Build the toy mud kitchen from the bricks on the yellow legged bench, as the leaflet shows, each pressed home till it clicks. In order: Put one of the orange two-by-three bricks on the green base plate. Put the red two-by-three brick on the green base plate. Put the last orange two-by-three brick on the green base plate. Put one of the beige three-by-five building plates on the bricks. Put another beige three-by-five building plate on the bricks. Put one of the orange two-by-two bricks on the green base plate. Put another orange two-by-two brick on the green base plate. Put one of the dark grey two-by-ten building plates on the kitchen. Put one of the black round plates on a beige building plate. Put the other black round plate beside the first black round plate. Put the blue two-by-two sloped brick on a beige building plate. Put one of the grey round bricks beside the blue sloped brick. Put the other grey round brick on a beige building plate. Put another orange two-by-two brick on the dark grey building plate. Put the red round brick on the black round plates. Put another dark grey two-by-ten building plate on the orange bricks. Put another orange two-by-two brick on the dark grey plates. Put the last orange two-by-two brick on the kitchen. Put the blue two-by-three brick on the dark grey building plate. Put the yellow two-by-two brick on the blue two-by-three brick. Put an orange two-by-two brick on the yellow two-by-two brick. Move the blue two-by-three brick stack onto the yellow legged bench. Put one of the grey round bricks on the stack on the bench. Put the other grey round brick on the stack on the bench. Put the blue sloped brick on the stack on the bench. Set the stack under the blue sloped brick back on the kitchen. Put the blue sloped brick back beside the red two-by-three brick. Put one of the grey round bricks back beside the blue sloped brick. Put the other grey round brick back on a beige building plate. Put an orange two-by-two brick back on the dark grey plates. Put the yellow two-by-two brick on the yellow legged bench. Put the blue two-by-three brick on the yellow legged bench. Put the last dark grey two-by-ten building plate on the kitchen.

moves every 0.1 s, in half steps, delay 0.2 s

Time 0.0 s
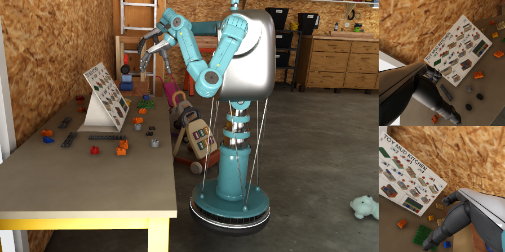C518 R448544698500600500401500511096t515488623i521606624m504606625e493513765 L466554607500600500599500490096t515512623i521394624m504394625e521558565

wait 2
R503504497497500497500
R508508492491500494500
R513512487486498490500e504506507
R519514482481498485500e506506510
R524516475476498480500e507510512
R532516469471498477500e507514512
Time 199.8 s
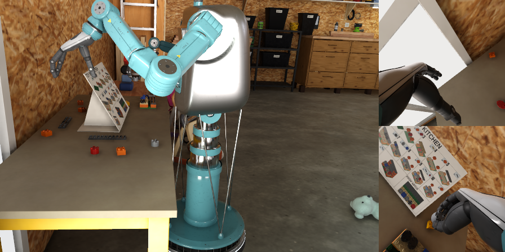C518 R427582718499600500403499475024t515528624i521567625m504567625e520548727 L408546514500600500598500517096t515512623i521394624m504394625e482540486

R519558589501512499500
R515568576501510501500
R512566554501510501500
R506552527
R501532507
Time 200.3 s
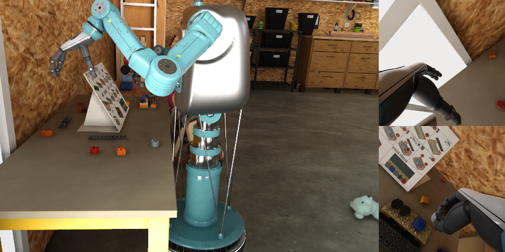C518 R432597742499600500401499485024t515528624i521567625m504567625e523550724 L408546514500600500598500517096t515512623i521394624m504394625e482540486

R501518501t501515496i499490497m501494498
R499510501
hold
R500502500
hold
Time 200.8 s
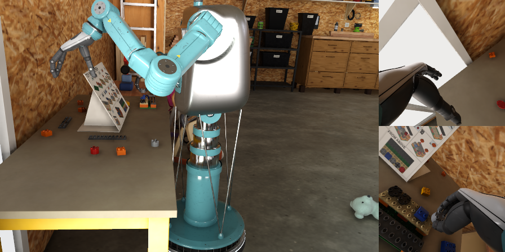C518 R433605746499600501401499488024t515527624i521567625m504567625e522552723 L408546514500600500598500517096t515512623i521394624m504394625e482540486

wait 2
R500506497
R500512494
R499516496
R499518499
R500520500
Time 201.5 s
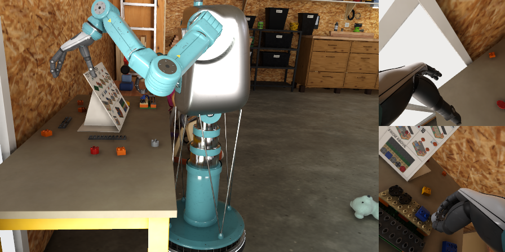C518 R433607745499600501401499488024t515527624i521567625m504567625e522553722 L408546514500600500598500517096t515512623i521394624m504394625e482540486

R501520499
R501514499
hold
R500502500
hold
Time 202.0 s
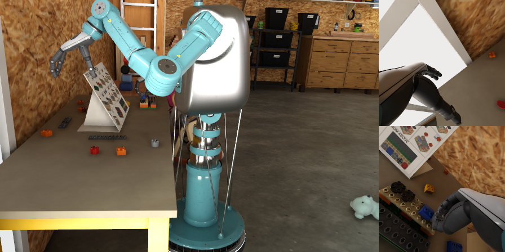C518 R433611745499600501401499488024t515527624i521567625m504567625e521554721 L408546514500600500598500517096t515512623i521394624m504394625e482540486

R499504499
R499504499
R500504500
R500504500
hold
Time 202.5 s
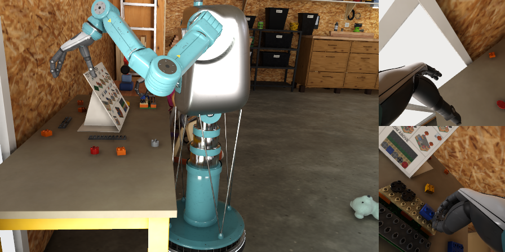C518 R433612745499600501401499488024t515527624i521567625m504567625e521555721 L408546514500600500598500517096t515512623i521394624m504394625e482540486

hold
R501508501t501521493i500487496m500493498
R501516501t502527490i500483494m500491497
R500520500t502528490i499482494m501490497
R501524499
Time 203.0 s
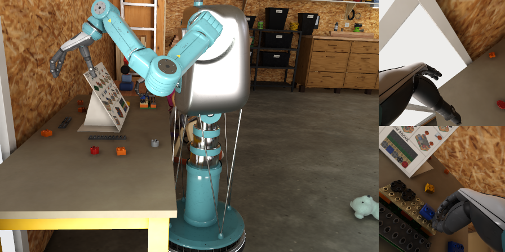C518 R433613745499600501401499488024t514527624i521566625m504566625e521555721 L408546514500600500598500517096t515512623i521394624m504394625e482540486

R501520499t502528490
R503520500t504529489m500490496
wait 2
R503510500t502515496i500491497m500495498
R503502500t500500501i500500501m501500500
R503500500t500499500i500501500m501501500
